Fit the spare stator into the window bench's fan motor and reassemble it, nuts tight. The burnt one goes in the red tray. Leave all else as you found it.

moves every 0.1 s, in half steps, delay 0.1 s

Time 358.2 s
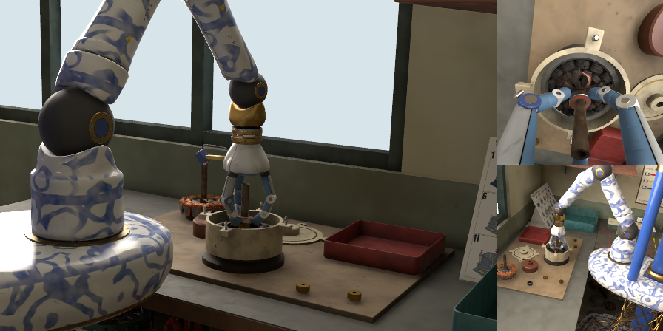C511 R501593601500600500568500574032t500475646i520512647m480512647e463468564

R500496500t500518493i480489489m520489489
R500494500t500519491i477487486m522487487
R500492500t500520490i476486485m523487486
R500492500t500520490i475485484m524486485
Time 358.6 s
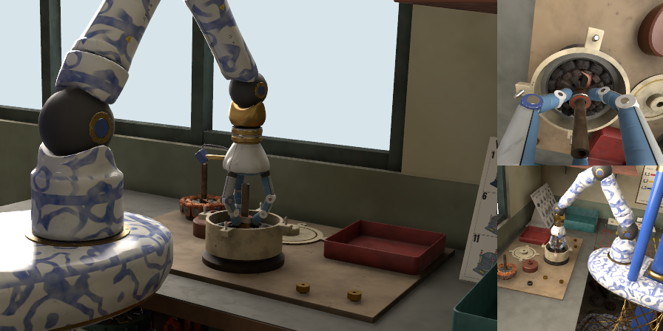C511 R500593601500600500568500574028t500478646i519511646m481511646e463468564

R500490500
R500490500
R500490500
R500490500
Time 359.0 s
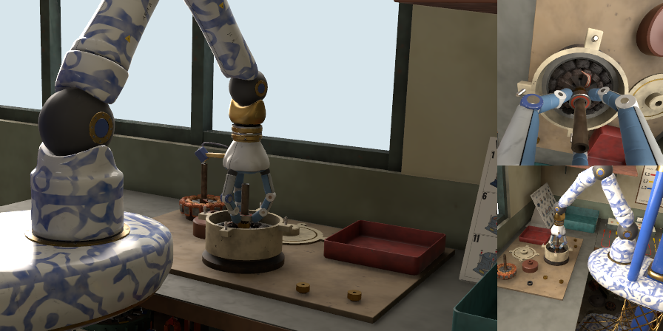C511 R500592601500600500568500574028t500478646i519511646m481510646e463468564

R500488500
R500482500
R500482500
Ri476485485m525488485
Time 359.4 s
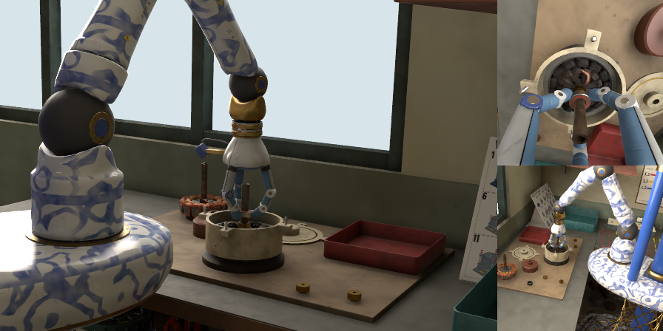C511 R500589601500600500568500574028t500478646i518511646m481510646e462467562

hold
hold
R500482500
R501468498
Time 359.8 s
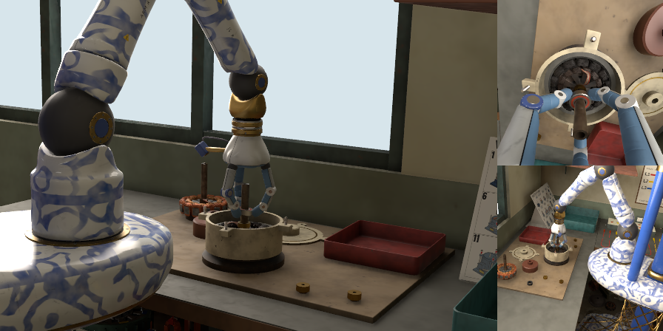C511 R501588601500600500568500574028t500478646i519511646m482511646e461466562

R501454498
R500444500
R500436500
R501436498
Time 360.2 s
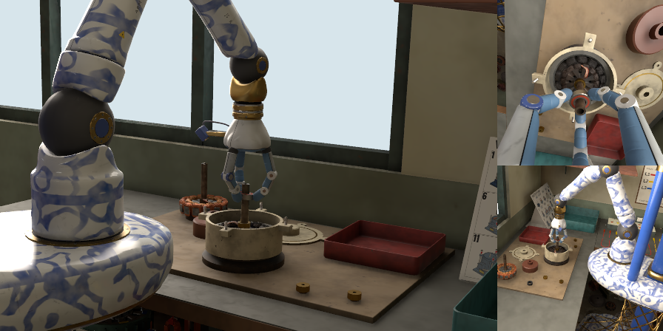C511 R501578601500600500568500574028t500478646i519511646m482511646e458463557

R508446493
R519462486
R537484475
R554510468
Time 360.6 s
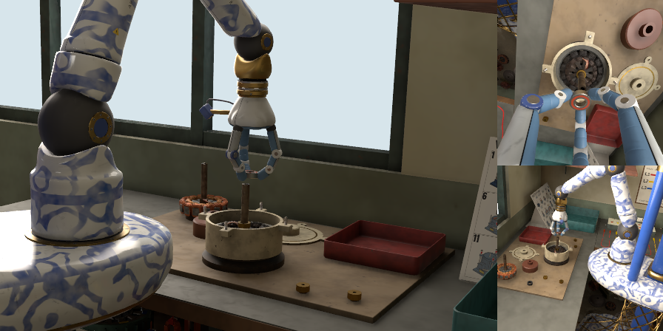C511 R505570598500600500568500574027t500478646i519511646m482511645e456461552

R570526461
R578536454t500515493i481490490m516490491
R580542450m517490491
R577548451t500517491i478488487m520489489
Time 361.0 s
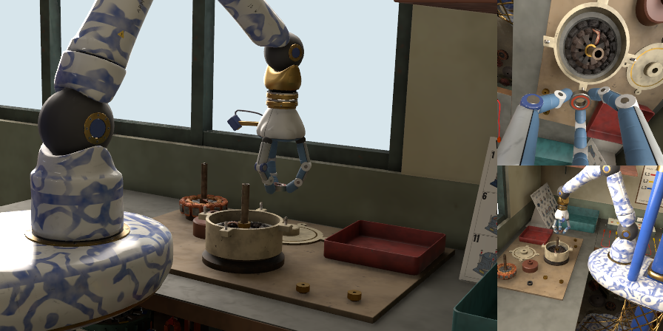C511 R520577589500600500568500574028t500478646i519511646m482511645e466465555

R575554455t500520490i476486485m523488487
R573560456i475485485m524487486
R566566459i475485484
R562572461
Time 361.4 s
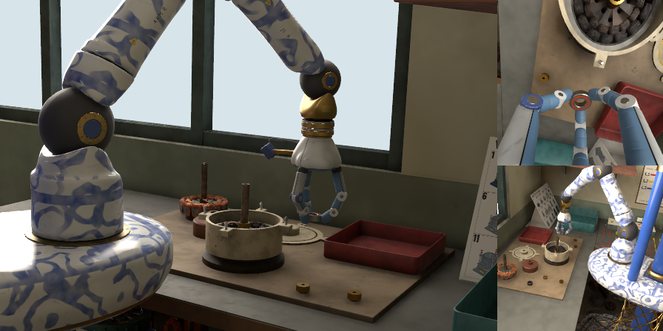C511 R536590579499600500568500574027t500478646i519511646m482511645e480473557

R555576466
R545576472
R531570481
R516560491
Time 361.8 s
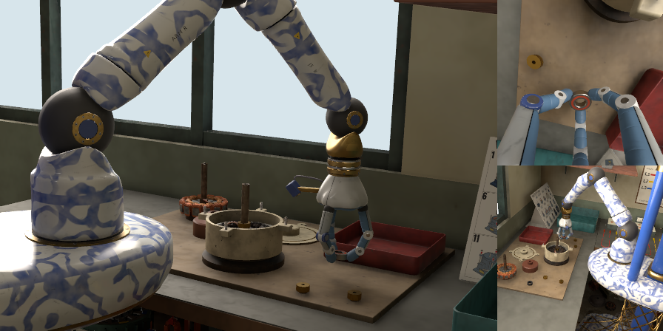C511 R545606573500600500568500574027t500478646i519511646m482511645e492484557

R506544497
R501530498
R498514499t500518492i478487487m521489489
Rt500515493i482489490m517491491
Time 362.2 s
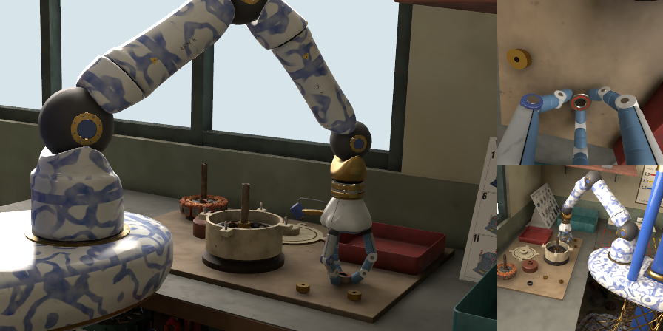C511 R546612573500600500568500574027t500478646i519511646m482511645e496488558

R500506500t500517492i479488488m520489489
Rt500519491i477486486m523487487
R500506500500502500500t500515493i481489490m519490490
R500504500t500505498i493496497m507496497
R500500500500502500500t500499500i500501500m499500500
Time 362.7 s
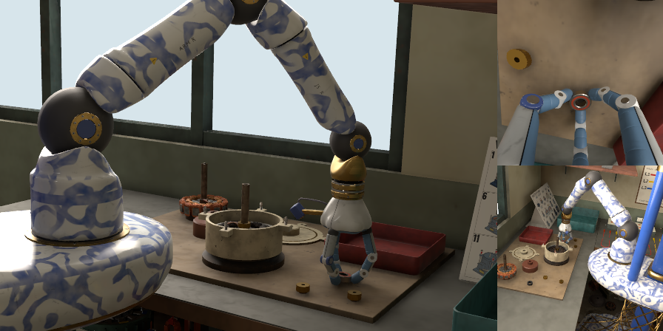C511 R546612573500600500568500573028t500478646i519511646m482511646e496488558

R500500500500502500500t500499500i501501500m499501500
R500500500500502500500t500498500i501501500m499501500
R500498500500502500500t500498500i502501500m498501500
R499490502500502500500t500495500i504503500m495503500
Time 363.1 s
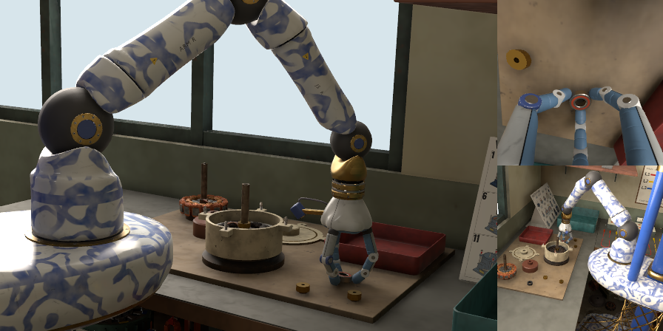C511 R546612573500600500569500572033t500475646i521513646m480512646e496488558

R497474501500502500500t500494500i505503500m494503500
R495456502m495502501
R484436509t500498501i502501501
R471422519
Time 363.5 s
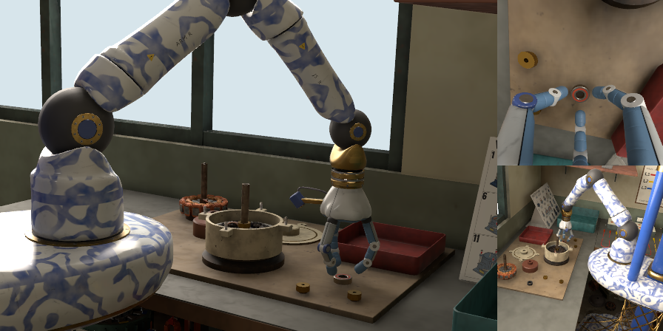C511 R545603574500600500570500572045t500470646i526516646m474515647e491482557

R452416528
R439416535499498502500
R432420540
R428424543
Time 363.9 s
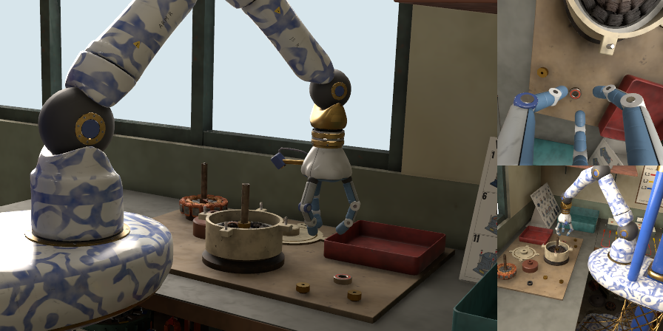C511 R533586581500600500569500572045t500470647i526516647m474515647e477471556

R422432546500498500500
R417438550
R414444553
R415454551
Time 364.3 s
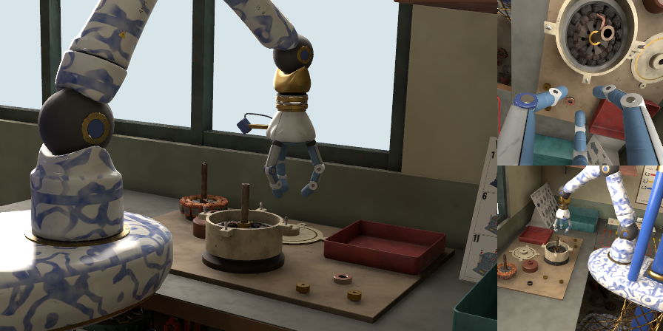C511 R516573591501600500568499573045t500470647i526516647m474515647e462463553

R421468548
R433482543499498502500
R451498530
R470510518
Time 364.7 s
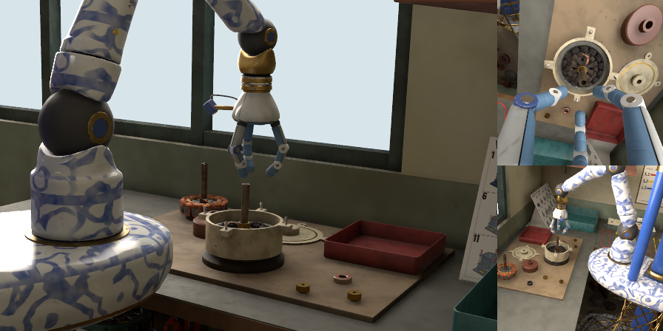C511 R502568600500600500568500573045t500470647i526516647m474515647e455460552

R486510508
R495504504
hold
hold
R500510500t500502500i498498500m502499500
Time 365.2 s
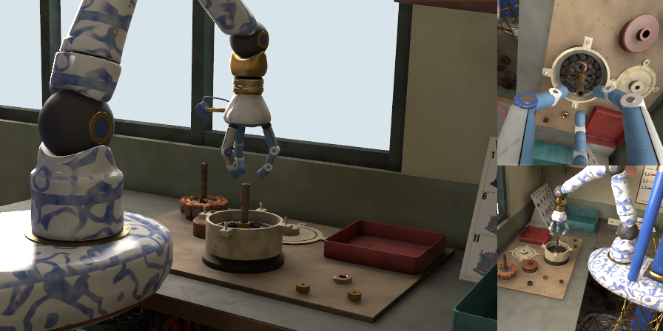C511 R500570601500600500568500573045t500470647i526516647m474515647e455461552

R500520500t500504499i495497499m505497499
R499532502t500502500i499499500m502499500
R498542499
R498552499e511514529
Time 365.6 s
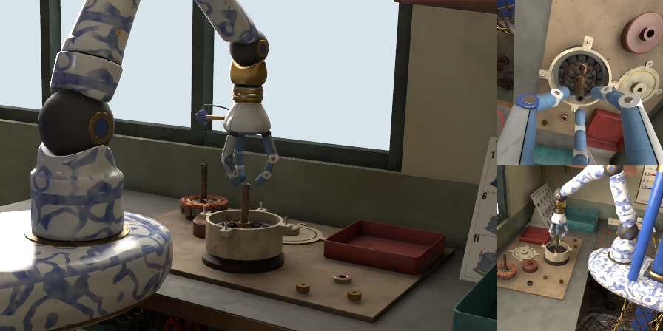C511 R500576601500600500568500573039t500472647i524514647m476514647e457462555

R500558500
R501560503
R500558500
R498548499
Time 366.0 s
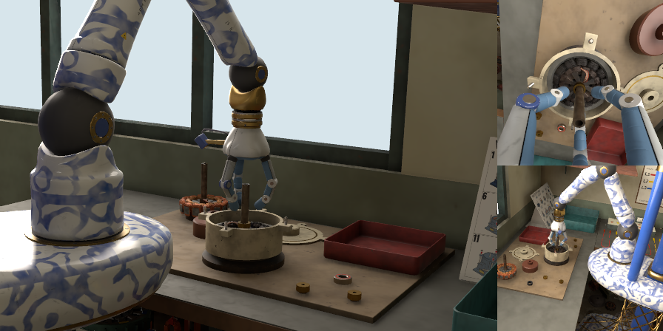C511 R500588601500600500568500573040t500472647i524514647m476514647e461466562

R498540499
R500530500
R502520501
R500510500
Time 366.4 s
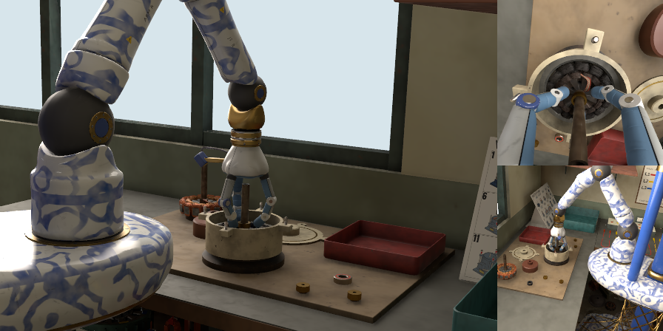C511 R500595601500600500568500573040t500472647i524514647m476514647e464469566

hold
hold
R501504498t500505500i496497500m504498500
R502504496500498500500
Rt500505500m504497500
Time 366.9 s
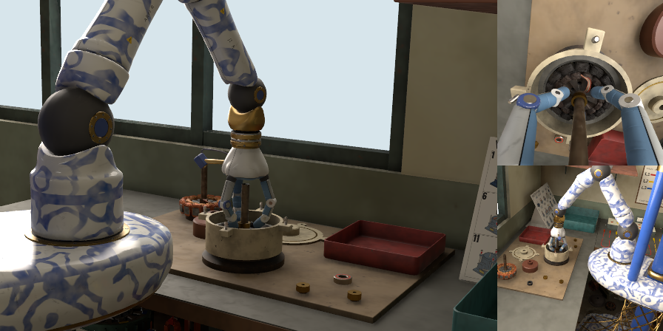C511 R500595601500600500568500574034t500476647i522513646m478513647e464469566

R501504498500500500500t500505500i496498500m504497500
R501504498500502500500t500505500i496498500m504497500
Rt500505500i496498500m504498500
Rt500505500i496498500m504498500
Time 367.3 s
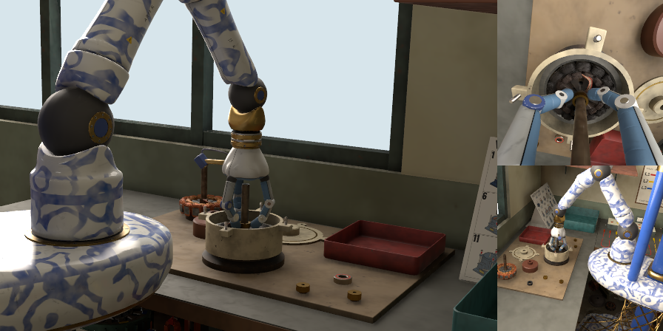C511 R500595601500600500568500573024t500481647i518510646m483510646e464469566

Rt500505500i496498500m504498500
Rt500503499i497498499m503498499
R502502501t500507496i491495495m509494495
R502492501t500512494i485491491m515491491
R500476500t500513494i484491491m516491491
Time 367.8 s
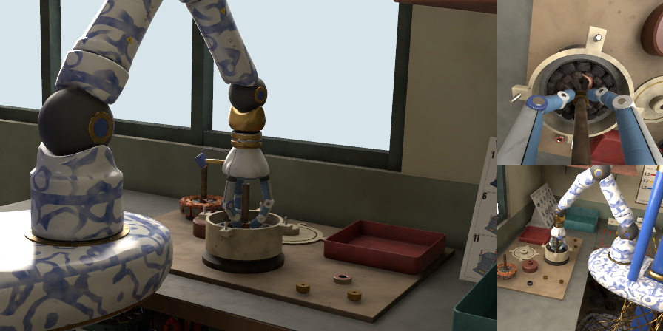C511 R500595601500600500568500573020t500483646i516509646m484509646e464469565

R500454500t500512494i485491492
R501440498
R501436498
R500434500
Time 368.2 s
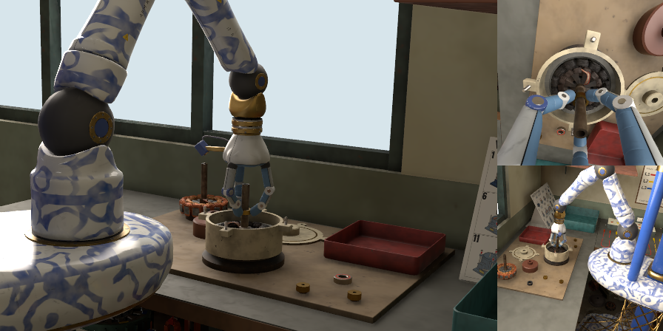C511 R501585601500600500568500573020t500483646i516509646m484509646e459464559

R500436500
R498440504
R495454518
R489470537
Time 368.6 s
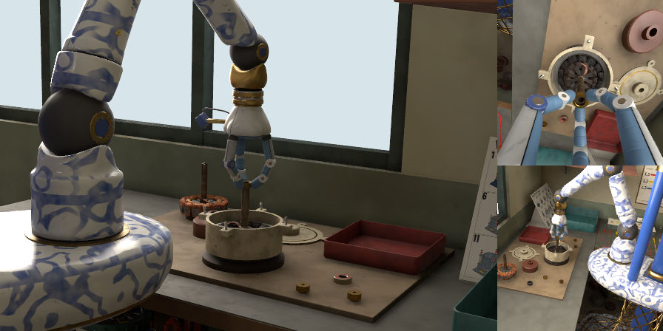C511 R500572601500600500568500573020t500483646i516509646m484509646e455461554

R480482562
R474486580
R468490594
R466494602
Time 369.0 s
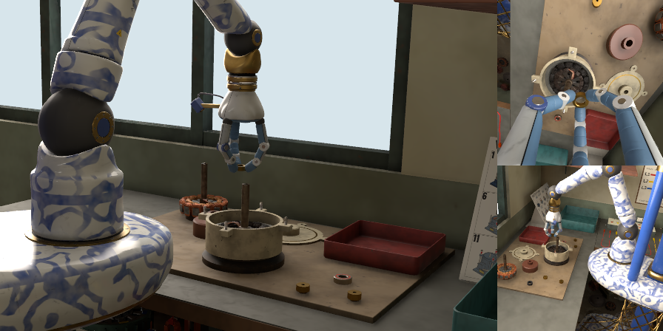C511 R496568615500600500568500573020t500483646i516509646m484509646e455464561

R466496607
R467496605
R464498606
R464500606
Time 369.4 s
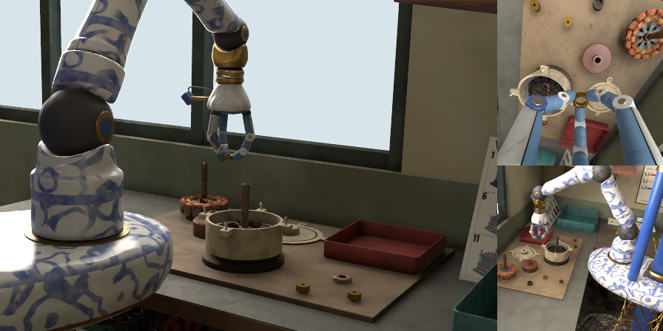C511 R489567637500600499568501573020t500483646i516509646m484509646e455472575

R467502605
R467504605
R466506602
R467508601
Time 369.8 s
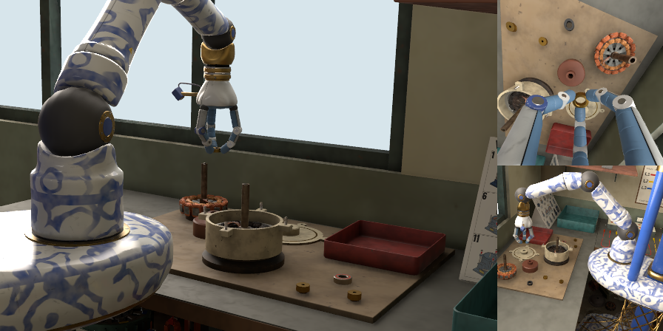C511 R482568660500600499568501573020t500483646i516509646m484509646e455486589

R472512587
R478514573
R485516549
R491516529
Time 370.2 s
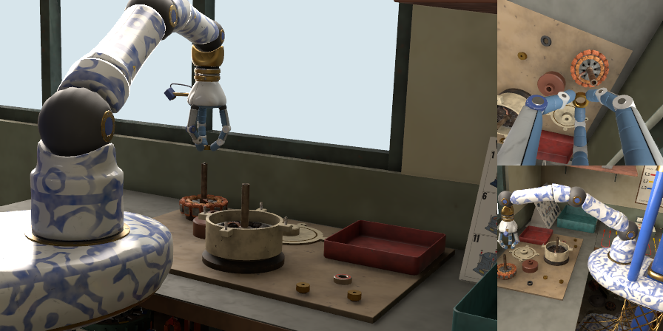C511 R477570677500600499568501574020t500483646i516509646m484509646e454503601

R496510516
R499502506
Rm516493492
hold
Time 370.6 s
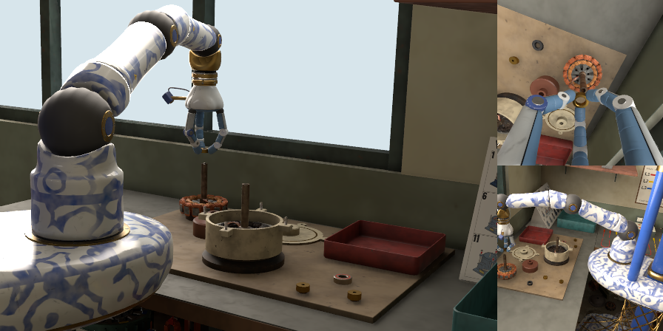C511 R476572680500600500568501574020t500483646i516509646m484509646e454506602

hold
hold
R501508503
R503520506
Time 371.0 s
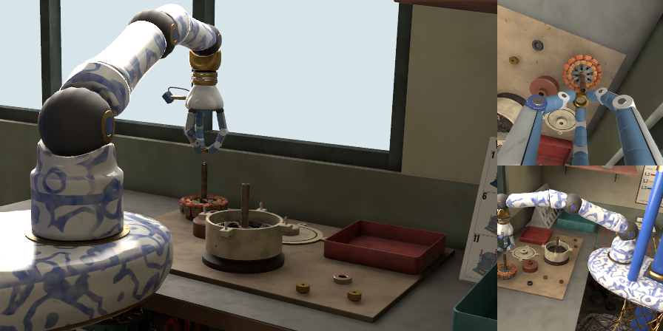C511 R476572680500600500568500574020t500483646i516509646m485510646e454506602

R502530508
R500534504
R500530500
R501524498
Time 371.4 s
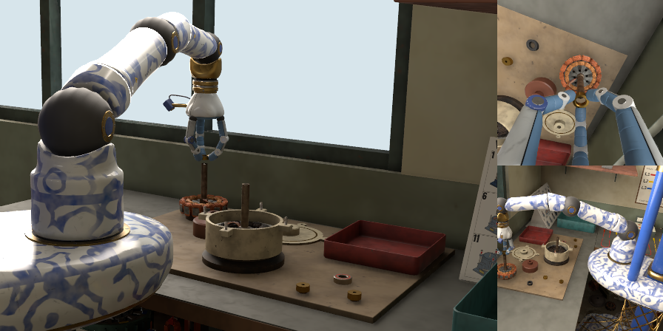C511 R476578682500600500568500574020t500483646i516509646m485510646e455510604

R500512500
R500504500
hold
Rm515491492
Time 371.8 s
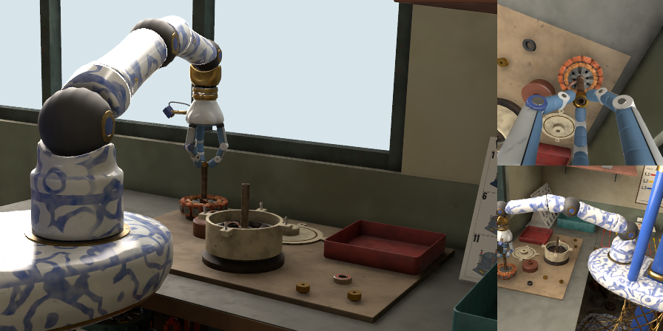C511 R476581681500600500568500574020t500483646i516509646m485510646e455510604

R500500500
R500510500
R500522500
R500532500
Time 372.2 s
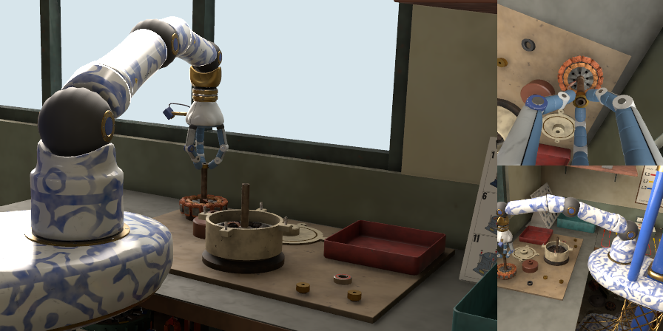C511 R476583682500600500568500574020t500483646i516509646m485509646e455511604

R500538500
R500540500
R498542499
R500542500
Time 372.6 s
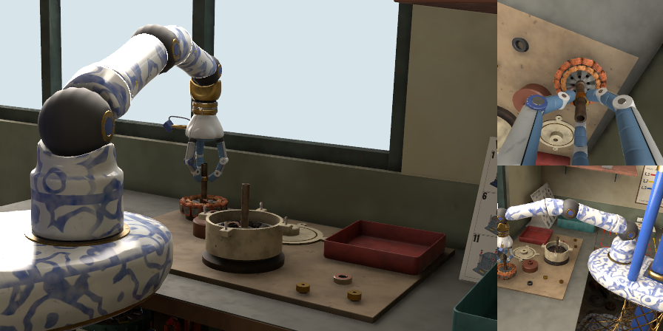C511 R476592681500600500568500574020t500483646i516509646m485509646e455514605

R500540500
R500536500
R500530500
R500520500
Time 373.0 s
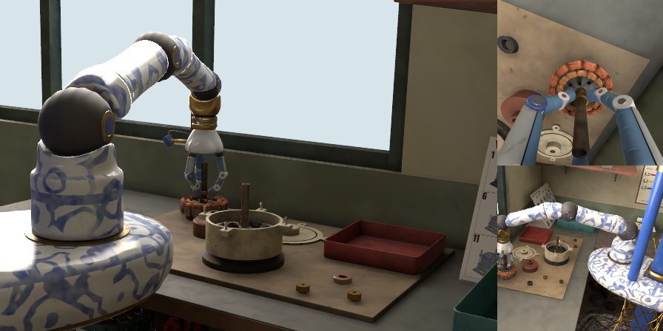C511 R476600682500600500568500574020t500483646i516509646m485509646e455517606

R500514500
hold
hold
R500502500500502500500t500506497i492495496m508496496
Rt500499500i499500500m501500500
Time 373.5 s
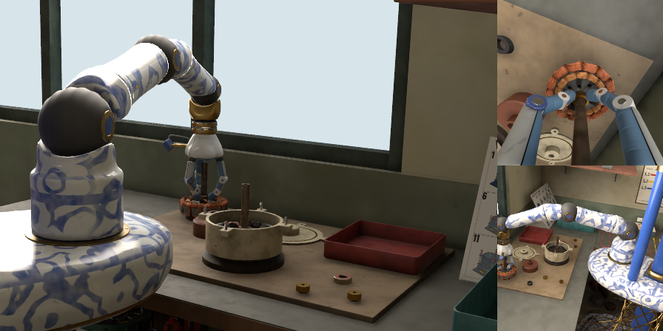C511 R476601682500600500568500574020t500483646i516509646m485509646e455517606

R501500498500502500500i501500500m499500500
R501500498500504500500t500499500i501501500m499501500
R500498500t500498500i502501500m498501500
R500490500500502500500t500497500i502502500m498501500
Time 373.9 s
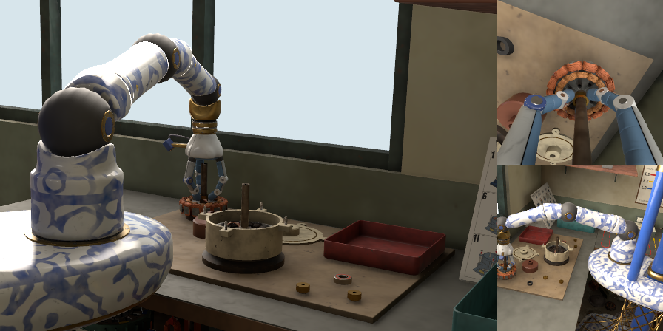C511 R476601681500600500569500572023t500481646i518510646m483510646e455517606

R500474500t500494500i505503500m495503500
R500456500i504502500
R500436500t500496500
R501422498
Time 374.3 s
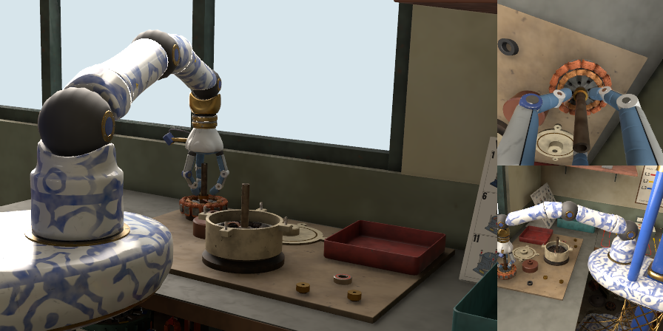C511 R476594682500600500570500572034t500475646i522513646m479513646e455513605

R501418498
R500426496
R504442484
R511460467
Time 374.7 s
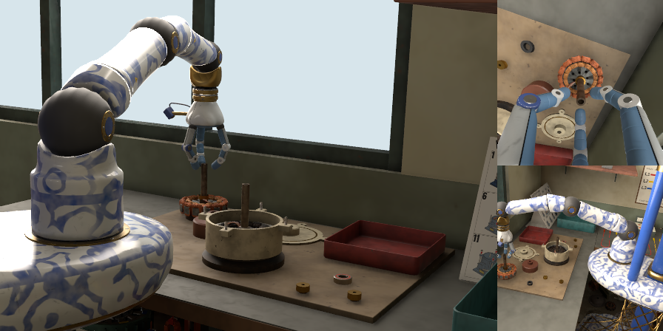C511 R476578681500600500570500572036t500474646i522513646m478513646e455506602

R518472443500498500500
R525476422
R530478405
R532480397e497416432
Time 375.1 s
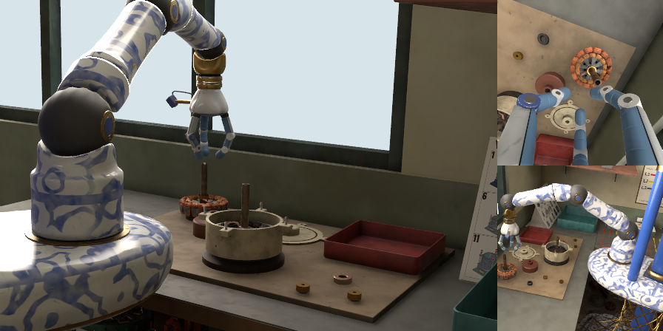C511 R480572668500600501569499572036t500474646i522513646m478513646e455487591

R534484393497498501500
R534486393
R534488393
R533488390
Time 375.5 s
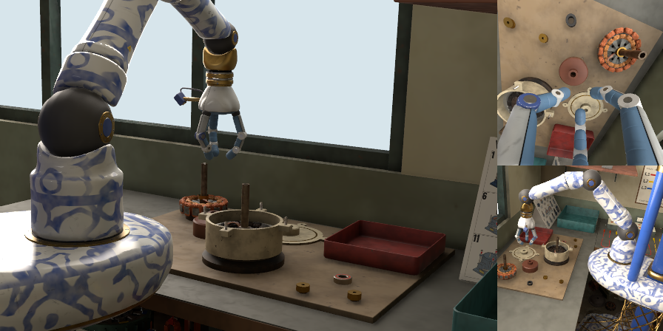C511 R487569645500600501569499573036t500474646i522513646m478513646e455473576

R535490391
R534492393
R536496394
R535498396498498499500
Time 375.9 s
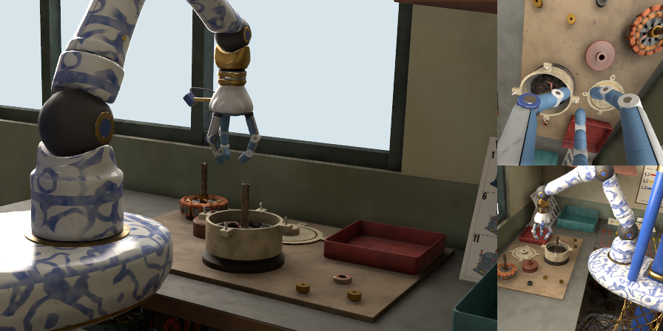C511 R494568622500600501569499573036t500474646i522513646m478513646e455464561

R531500407
R524504424
R517510445
R510514465497500501500
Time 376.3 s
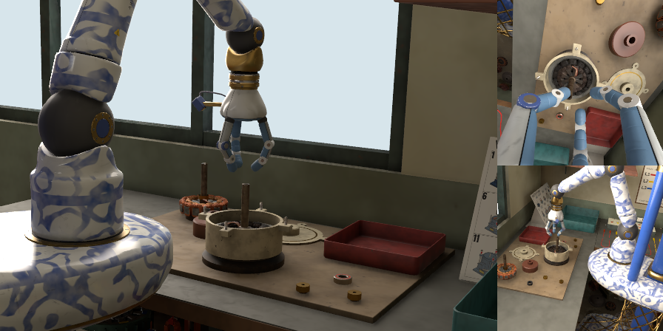C511 R499568604500600501568499573036t500474646i522513646m478513646e454461553

R507510483
hold
hold
hold
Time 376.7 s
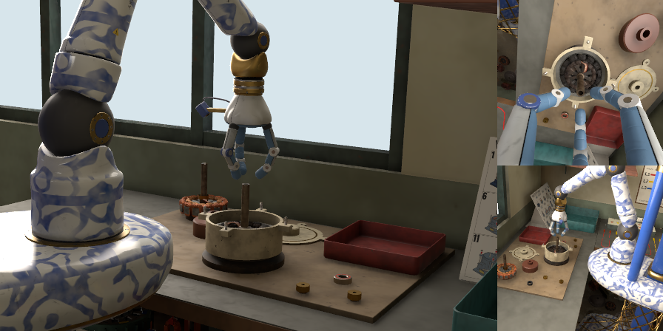C511 R501570601500600500568500573036t500474646i522513646m478513646e455461553

R499508502t500501500i498499500m502499500
R499520502t500503499i496498499m504497499
R501532503t500501500i499499500m501499500
R500536500i501500500
